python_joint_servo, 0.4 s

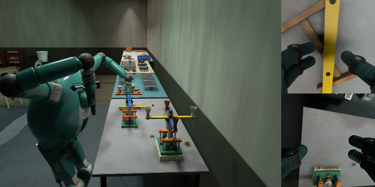R joints 89 112 -51 119 129 -96 -77, 314 -346 1137, -1 21 -98, -40 90 20, 60, tips 0 -39 145, 12 37 147, -12 38 146. L joints 80 109 -99 108 -81 56 112, 324 526 852, -2 0 -100, -17 99 1, 37, tips 0 28 145, 12 -26 147, -12 -26 147. Torso joints 465. Base. Camera 662 -1288 1506, -12 95 -29, 99 13 1
right.servo_j([1.556, 1.956, -0.888, 2.074, 2.254, -1.674, -1.335])
right.gripper.move(0.060)
right.move_thumb(0.000, -0.039, 0.145)
right.move_index(0.012, 0.037, 0.147)
right.move_middle(-0.012, 0.038, 0.146)
left.servo_j([1.398, 1.901, -1.734, 1.883, -1.412, 0.974, 1.956])
left.gripper.move(0.037)
left.move_thumb(0.000, 0.028, 0.145)
left.move_index(0.012, -0.026, 0.147)
left.move_middle(-0.012, -0.026, 0.147)
torso.move(0.465)
base.move(0.000, 0.000, 0.000)

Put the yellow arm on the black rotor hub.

right.move_index(0.012, 0.038, 0.147)
right.move_middle(-0.012, 0.037, 0.146)
left.servo_j([1.366, 1.864, -1.748, 1.852, -1.418, 0.928, 1.952])
left.gripper.move(0.026)
left.move_thumb(0.000, 0.022, 0.145)
left.move_index(0.012, -0.020, 0.147)
left.move_middle(-0.012, -0.020, 0.147)
